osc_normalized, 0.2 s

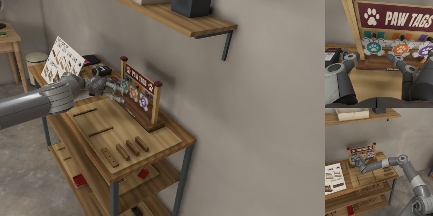R 908 -75 171, 85 -40 -34, -42 -91 1, 76, tips 0 -67 176, 30 126 155, 0 32 178, -30 124 158. Base. Camera -145 -842 937, 75 34 -57, 47 -88 10

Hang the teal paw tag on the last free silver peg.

[-0.205, 0.015, 0.174, 0.054, 0.083, 0.004, 0.00, 0.000, 0.000, 0.000, 0.000, 0.000, 0.000, 0.000, 0.000, 0.000, 0.000, 0.000, 0.000, 0.000, 0.000, 0.000]
